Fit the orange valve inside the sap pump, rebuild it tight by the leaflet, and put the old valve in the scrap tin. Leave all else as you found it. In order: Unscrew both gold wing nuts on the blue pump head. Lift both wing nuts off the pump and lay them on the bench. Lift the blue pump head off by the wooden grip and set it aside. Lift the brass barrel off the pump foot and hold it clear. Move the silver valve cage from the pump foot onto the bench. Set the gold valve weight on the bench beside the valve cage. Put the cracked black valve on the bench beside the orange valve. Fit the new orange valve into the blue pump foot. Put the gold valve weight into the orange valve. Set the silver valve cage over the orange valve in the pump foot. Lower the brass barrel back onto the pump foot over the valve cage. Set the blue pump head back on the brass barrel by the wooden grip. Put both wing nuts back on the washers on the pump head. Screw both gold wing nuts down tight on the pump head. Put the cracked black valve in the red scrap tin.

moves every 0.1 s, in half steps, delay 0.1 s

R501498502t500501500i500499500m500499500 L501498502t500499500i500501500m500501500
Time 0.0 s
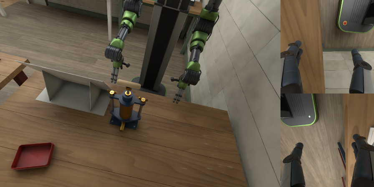C552 R485675425500600500472500404126t500425646i512574647m488574647e503586484 L591675394500600500528500596126t500575645i512426647m488426647e609586453

R501498502500492500500t500509500i500491500m500491500 L493494495498506504500t500491500i500509500m500509500
R501496504498480501500t500512500i500488500m500488500 L484484482493516508500t500488500i500512500m500512500
R501494504498468501500t500511500i500489500m500489500 L472474468490528513500t500489500i500511500m500511500
R500490503498458501500t500510499i500490499m500490499 L465466462488536517500t500489500i500511500m500511500
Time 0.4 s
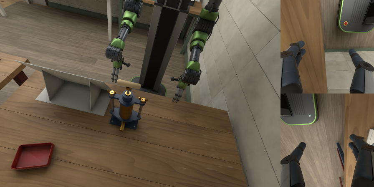C552 R485675425500600500478500402112t500435646i512564647m488564647e503586485 L590674392497600498533502594113t500566646i512436647m488436647e609586453

R502484499497454500500t500511500i500489500m500489500 L461462460488540517500t500489500i500511500m500511500
R503480498497452500500t500511500i500489500m500489500 L459460461488542517500t500489500i500511500m500511500
R503476495497452500500t500512500i500488500m500488500 L460458463487544516500t500489500i500511500m500511500
R505474493497452500500t500511500i500489500m500489500 L461456467487544516500t500489500i500511500m500511500
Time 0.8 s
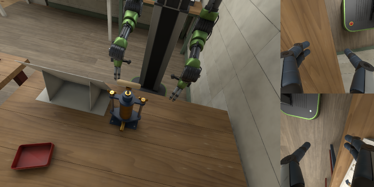C552 R486673425500600498505498400088t500447646i512552647m488552647e504586487 L583668385486599493553513584088t500553646i512448647m488448647e608586452

R507468489499452498500t500511500i500489500m500489500 L461454470487544516500t500489500i500511500m500511500
R507464487499452498500t500511500i500488500m500488500 L460454473488544514500t500489500i500511500m500511500
R508462484498452497500t500512500i500488500m500488500 L462452474489544512500t500489500i500512500m500512500
R508460484498452497500t500504500i500498500m500498500 L464452477489544512500i500507500m500507500
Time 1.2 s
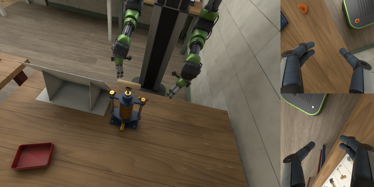C552 R486667423502600498533497406061t500460646i512538647m488538647e504586489 L576660379476597491571524566063t500540646i512461647m488461647e607586452

R509456483496452498500t500510498i500492499m500492499 L464450480489546509500t500490498i500508499m500508499
R511452481497454500500t500504500i500496500m500496500 L466450483489546509500t500496500i500504500m500504500
R512446480499454498500t500510498i500491499m500491499 L468450485491546507500t500491498i500507499m500507499
R513444477499452498500t500521494i500483496m500483496 L469448486489546506500t500481495i500515497m500515497
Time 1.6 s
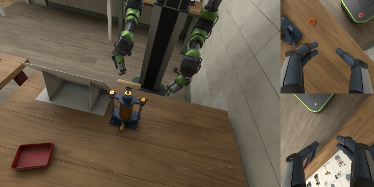C552 R488659419504600497561495421044t500470645i512530647m488530647e505587491 L569651375468594493586532539044t500531645i512469647m488469647e606586451

R513440477499452498500t500506499i500495499m500495499 L470448488489546506500t500495499i500504499m500504499
R513438477499452498500t500494502i500503501m500503501 L473448491490546503500t500505502i500497501m500497501
R514434479499452498500 L475448494490546503500i500493502m500493502
R515432478499452498500 L478448495490546500500
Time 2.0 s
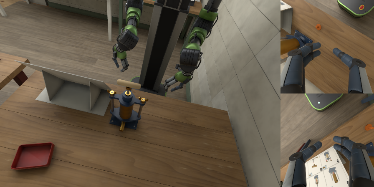C552 R490650415506600498579494438034t500475644i512525646m488525646e505587492 L564643373464593497592536516035t500526645i512474646m488474646e606586450

R514428476499452498500 L479448496490546500500
R514426476500452500500t500499500 L479448496490546497500
R513422474500452500500i500501500m500501500 L480446498490546497500
R514420476500452500500 L484446500489546496500
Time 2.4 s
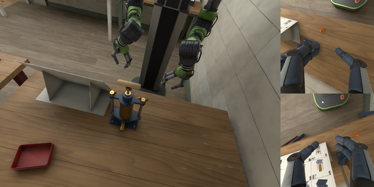C552 R493637411507600500593493463043t500469646i512529647m488529647e505586491 L560634373464593501593536488042t500530646i512471647m488471647e605586450

R514416473500452500500 L487446500491546495500
R514414473498452501500 L490446500489546493500
R515412473498452501500 L493444501491546492500
R513410472498452501500 L494446502490546490500
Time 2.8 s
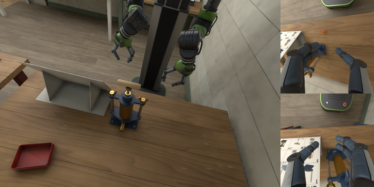C552 R495623406507600501599493491043t500469646i512529647m488529647e505586488 L558625372469595505587531462042t500530646i512471647m488471647e604585449

R513408472500454503500 L497444502490544490500
R512408470500452503500 L498444504488544489500
R511406469498452504500 L500444503489544486500
R508406465498452504500 L502444503490544485500
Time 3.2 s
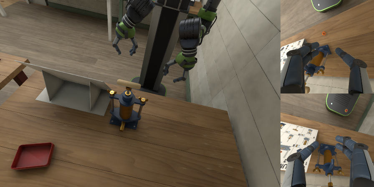C552 R497608401505600503598495519043t500469646i512529647m488529647e506586483 L558616372476597507575523438042t500530646i512471647m488471647e602585448

R508408465495456504500 L504442502489542483500
R507412464495458504500 L507440502489542483500
R507420467495464504500 L508442501488540482500
R505430471497468505500 L510446503489538483500
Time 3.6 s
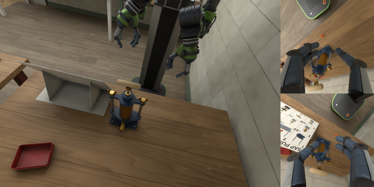C552 R498592394502600501590498544043t500469646i512529647m488529647e507585474 L559606372488599505559512420042t500530646i512471647m488471647e601585448

R504448479497476502500 L510452503492532483500
L510458503493528485500
R500488497 L507468502493520488500
L505482503
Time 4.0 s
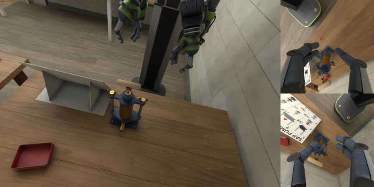C552 R499584391500600500583500556043t500469646i512529647m488529647e507583467 L561598372499600501542501409042t500530646i512471647m488471647e600585447

hold
hold
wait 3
L500498503
R501500504 L501498504
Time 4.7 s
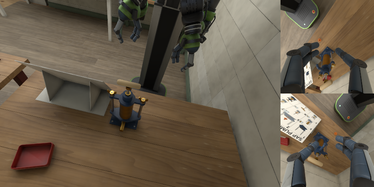C552 R499584391500600500583500556043t500469646i512529647m488529647e507583467 L561597372500600500540500408042t500530646i512471647m488471647e600585447

hold
hold
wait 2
R501504502 L500504503
R501516502e500518497 L500518503e498518497
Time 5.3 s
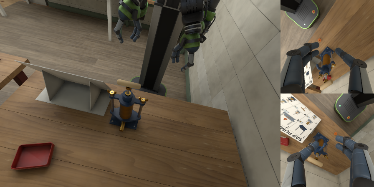C552 R499584391500600500583500555043t500469646i512529647m488529647e507583467 L561597373500600500540500408042t500530646i512471647m488471647e600585448

R501534502e500536497 L500536503e498536497
R501552504e500552500 L501552502e499552498
R500562503e501556504 L500562500e501554502
R500562503e499554506 L501562502e501554502
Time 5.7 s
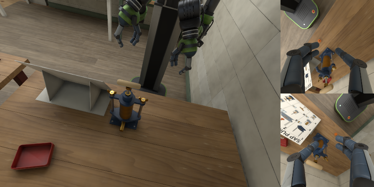C552 R499591391500600500583500555043t500469646i512529647m488529647e507588467 L561603373500600500540500408042t500530646i512471647m488471647e600590448

R501556502e500552500 L501556502e500552500
R501546502e501552494 L500546503e498552497
R501534502e501544489 L500532503e494546492
hold
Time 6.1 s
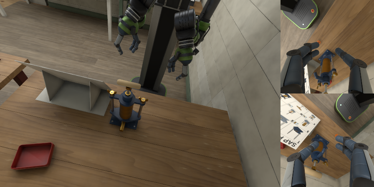C552 R499600391500600500583500555043t500469646i512529647m488529647e507597468 L561613373500600500540500408042t500530646i512471647m488471647e600599448

L501504502
hold
hold
hold
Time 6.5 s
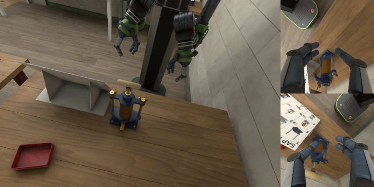C552 R499602391500600500583500555043t500469646i512529647m488529647e507600467 L561614373500600500540500408042t500530646i512471647m488471647e600602447

B502498501
B509491505
R498500501 B520480510
B531470515
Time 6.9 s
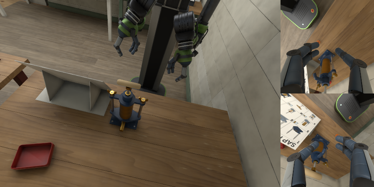C552 R497601388500600500582500557043t500469646i512529647m488529647e503600464 L560614371499600500542500409042t500530646i512471647m488471647e596602445

B539463518
B542460520
B542461520
B537465518
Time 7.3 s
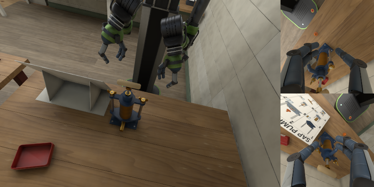C552 R482602373501600500580499561043t500469646i512529647m488529647e489601452 L546614359500600500546500411042t500530646i512471647m488471647e582602438

B530472514
B519481510
B508492504
hold
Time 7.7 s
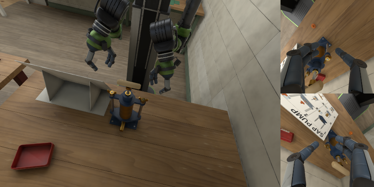C552 R474602362501600500577499564043t500469646i512529647m488529647e476601440 L538614350500600500549500413042t500530646i512471647m488471647e570602430

hold
hold
hold
R495502496
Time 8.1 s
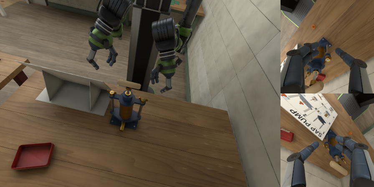C552 R475601364500600500577500564043t500469646i512529647m488529647e476601440 L539614352500600500549500413042t500530646i512471647m488471647e570602430

hold
hold
hold
hold
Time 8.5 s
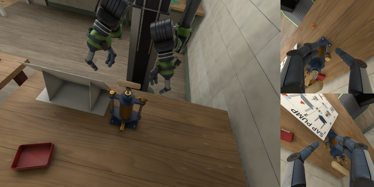C552 R474602363501600500577500564043t500469646i512529647m488529647e475601440 L538614351500600500549500413042t500530646i512471647m488471647e569602429

hold
hold
hold
R507508493499492498500 L493500497499508503500
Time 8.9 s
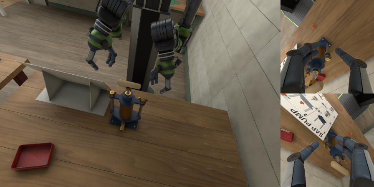C552 R475602363500600500577500564043t500469646i512529647m488529647e476601440 L538614351500600500549500413042t500530646i512471647m488471647e569602429

R516516485497482495500 L489500490499518506500
R528526473495472492500 L482502483498528508500
R532530465494464490500 L476504477498534511500
R536534460494460490500 L472504475499538513500
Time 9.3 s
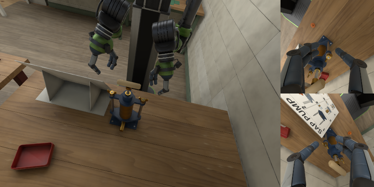C552 R478605360503600499570499572043t500469646i512529647m488529647e475601440 L536615349497600500539501408042t500530646i512471647m488471647e570602429

R538536459494460487500 L474504474499540513500
R538536459494460487500 L475506476499540513500
R536536460492460488500 L476506477499540513500
R531534466494462490500 L480506480499538513500
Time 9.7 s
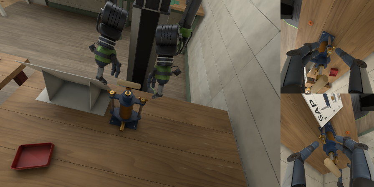C552 R484611352511599498551497586043t500469646i512529647m488529647e475601441 L531616344490599501517503401042t500530646i512471647m488471647e570602428

R527532471494466490500 L482508483499534513500
R521536477495474492500 L486518485499524510500
R517542482 L484528486500516507500
R511546491496492498500 L489536490
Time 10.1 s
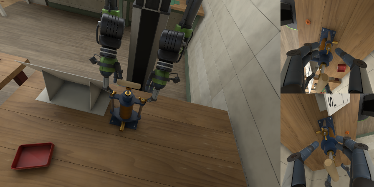C552 R489617347516599497533497594043t500469646i512529647m488529647e474601441 L528618341484599503498503400042t500530646i512471647m488471647e570602426

R505542497 L495538496
R503530501 L498528501
R501516502 L499516503498500501500
hold
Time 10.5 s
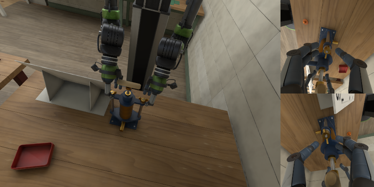C552 R490624346517598497531498595043t500469646i512529647m488529647e474601443 L527624340483598504496503400042t500530646i512471647m488471647e571602427

hold
hold
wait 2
R511500517 L505500516
R522500534 L509502532
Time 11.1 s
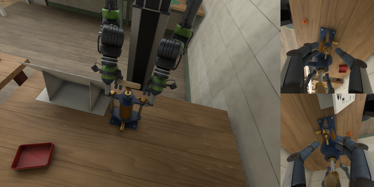C552 R490625346517598497531498595043t500469646i512529647m488529647e474602444 L527624340483598503496503400042t500530646i512471647m488471647e571602428

R528500563 L515502561
R521498581 L511498581
R481498578 L479498578
R440498555 L439498553t500498499
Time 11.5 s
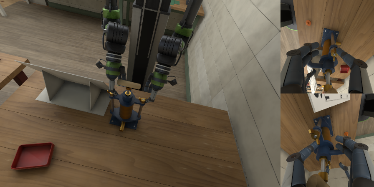C552 R493625354517598496531498595045t500467646i512529647m488529647e474603451 L529625347482598503496502400044t500532646i512471647m488471647e574603435

R420498501502502499500t500503500 L422498497
R433500450 L433498448t500497499
R483500421t500501500 L484500420
R537500424 L540500425t500501500
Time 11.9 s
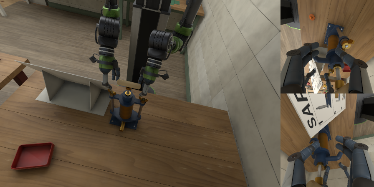C552 R483624355517598497532498595040t500472645i512529647m488529647e472603451 L518624349483598503496502400040t500528645i512471647m488471647e570602430

R577498472t500498500 L578500474
R585496529t500497500 L584498531t500503501
R546494575t500497500 L544496579t500503501
R492494591 L491494589
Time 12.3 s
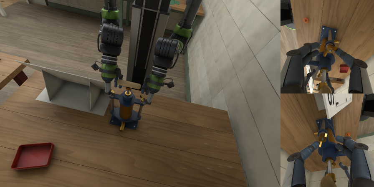C552 R491625349517598497532497595043t500469645i512529647m488529647e474602447 L527625343483598504496503400042t500530645i512471647m488471647e572603431

R437496554 L437496554
R412500504t500503500 L415498500
R435502447 L436500444t500497499
R478502414 L481502415
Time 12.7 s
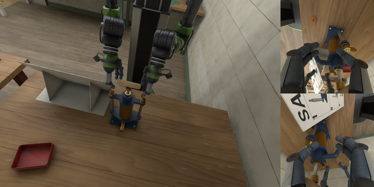C552 R487624360517598496532498595043t500470645i512529647m488529647e472604456 L522624353483598503496502400044t500532646i512471647m488471647e574603436

R540502429 L541500431
R580498470 L582500472
R581496534t500497500 L579498535t500503501
R550494577 L546496580
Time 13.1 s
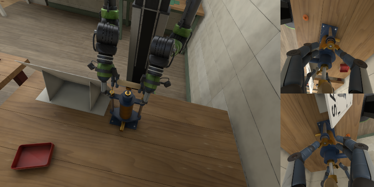C552 R490625348517598497532497595043t500470646i512529647m488529647e474602447 L525625342483598504496503400042t500530645i512471647m488471647e572603431

R487494584 L486494585
R436496560 L437496557
R416500499t500503500 L418498498t500497500
R431502447t500503500 L433500443
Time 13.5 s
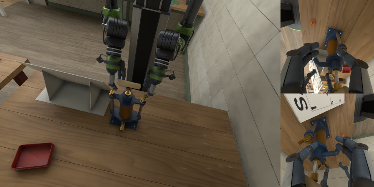C552 R490623360517598496532498595046t500467645i512529647m488529647e472604456 L526624353482598503496502400046t500534646i512471647m488471647e575604438

R485502417 L486500419t500498500
R540500425 L542500425
R578498474 L579500475
R584494532t500497501 L583498533t500502500
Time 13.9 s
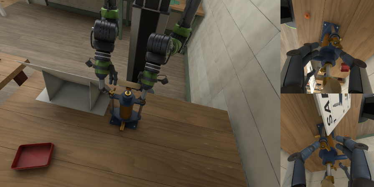C552 R484624350518598497532497595041t500472645i512529647m488529647e473602447 L520624343483598504496503400041t500529646i512471647m488471647e570602428

R544494576 L541496578
R491496589 L486496590t500501499
R437498554 L436496553t500499499
R414500503t500503499 L415498500t500497499
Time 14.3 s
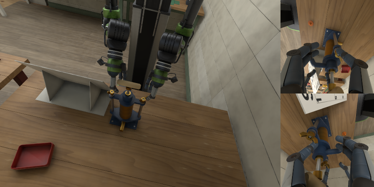C552 R493624357517598496532498595046t500467646i512529647m488529647e473603453 L528624351482598503496502400045t500533646i512471647m488471647e575604437

R437502446 L437498443
R481502415 L484500415
R540500429 L544500431
R580498470t500497500 L583500473
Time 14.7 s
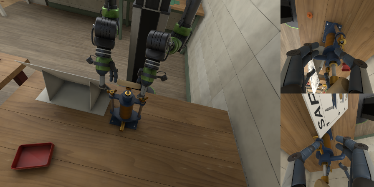C552 R483624351518598497532497595041t500472645i512529647m488529647e473602447 L518624345483598503496503400040t500528645i512471647m488471647e570602428

R578494533 L578498536t500503501
R548492579t500498500 L545496581
R486494585 L485496583
R435498558t500501500 L434496556
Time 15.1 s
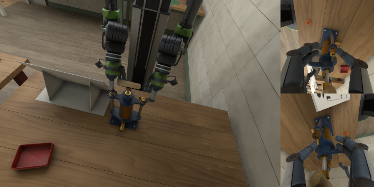C552 R494624353517598497532498595045t500468645i512529647m488529647e474603450 L529624347482598503496503400044t500532645i512471647m488471647e574603434

R417500496t500501500 L417498493
R433502443 L433500440t500499500
R488502422 L490502421
R540500432 L542500433
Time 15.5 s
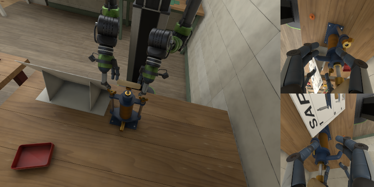C552 R482623355518598497532497595044t500469645i512529647m488529647e472603450 L517623348483598503496502400043t500531646i512471647m488471647e570602429

R564496471 L565498472
R555494505 L556494507
R532494520 L530494521
hold
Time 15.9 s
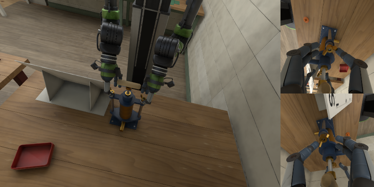C552 R490623349517598497532497595044t500469645i512529647m488529647e474602446 L526624342482598504496503400043t500531646i512471647m488471647e571602429

R500500504 L500500504
hold
hold
hold
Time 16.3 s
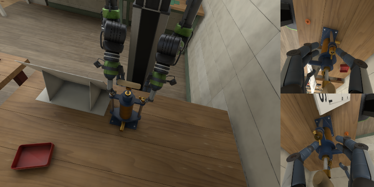C552 R491623350517598497532498595044t500469645i512529647m488529647e474602447 L527623344483598503496503400043t500531646i512471647m488471647e572603431

hold
hold
R500498504 L499496506
R500498504 L500498504
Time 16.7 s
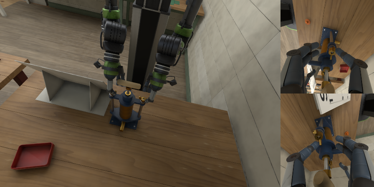C552 R491623350517598497532498595044t500469645i512529647m488529647e474602447 L527623344483598503496502400042t500531646i512471647m488471647e572603431

hold
hold
hold
R498498489500494507500t500504500i500496500m500496500 L495498489497506492500t500496500i500505500m500505500
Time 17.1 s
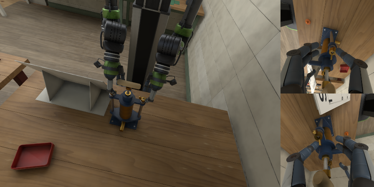C552 R491623350517598497532497595044t500469645i512529647m488529647e474602447 L527623344483598503496503400042t500531646i512471647m488471647e572603431

R492498477501488513500i500495500m500495500 L490498478496510486500t500495500
R484502472503484519500t500504500i500495500m500495500 L483502473494514480500t500495500i500505500m500505500
R477506479502484522500t500504500i500495500m500495500 L479506478494514480500t500497499i500502499m500502499
R476510492501486521500t500502500i500498500m500498500 L479510490495514482500t500490497i500508498m500508498
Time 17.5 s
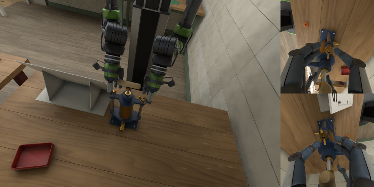C552 R489624346508600499525499597034t500473645i512524647m488524647e475601443 L525624340492600502489501401033t500526645i512476647m488476647e569602427

R479510501502488518500t500510497i500492498m500492498 L483508499496512483500t500497499i500503499m500503499
R487506506500492512500t500502500i500498500m500498500 L489506505t500492498i500507499m500507499
Rt500508498i500493498m500493498 L496502505t500503502i500498501m500498501
Rt500497502i500503501m500503501
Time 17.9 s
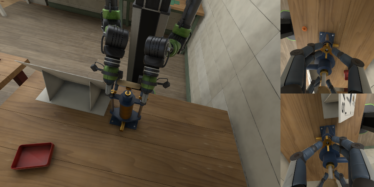C552 R486625347500600500519500598024t500479644i512520646m488520646e475601443 L523625340500600501484501401021t500519644i512481645m488481645e568601426

hold
Ri500504501m500504501
Lt500501500
R499498503
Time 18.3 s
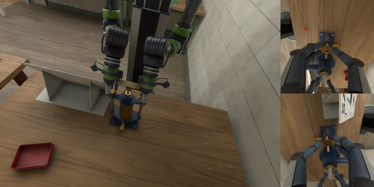C552 R486625346500600500519500598029t500477646i512522646m488522646e475601443 L523625340500600501484501401028t500523646i512478646m488478646e567601426

L499498503
R498500501 L498500501
hold
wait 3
Rt500505500i500496500m500496500 L501498502t500496500i500504500m500504500
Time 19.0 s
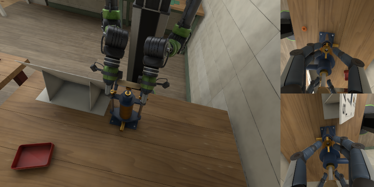C552 R486625346500600500519500598029t500476646i512522646m488522646e475601443 L523625340500600501484501401028t500523645i512478646m488478646e567601426

Rt500506500i500495500m500495500 Lt500495500
Lt500495500i500505500m500505500
Rt500506500i500495500m500495500 Lt500495500i500505500m500505500
Rt500506500i500495500m500495500 Lt500495500i500504500m500504500
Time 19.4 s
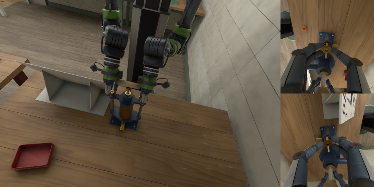C552 R486625346500600500519500598019t500482646i512518646m488518646e475601443 L523625339500600501484500401020t500519645i512482646m488482646e567601425

Rt500506500i500495500m500495500 Lt500495500i500505500m500505500
Rt500500499i500495500m500495500 Lt500498500i500505500m500505500
Rt500503498i500499499m500498499 Lt500498499i500501499m500501499
Rt500507497i500497498m500496498 Lt500495498i500503499m500503499
Rt500511496i500496498m500495498 Lt500491497i500505498m500504498
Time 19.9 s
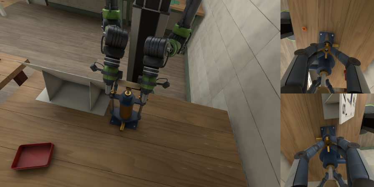C552 R486625346500600500519500598014t500484646i512514647m488515647e475601443 L523625340500600501484500401014t500516646i512485647m488485647e567601425

R499494503t500511496i500494498m500494498 L501496502t500491497i500506498m500506498
R500474504 L501478502t500491497i500507498m500507498
R502454515t500509497m500493497 L504458500
R509452551 L520452490
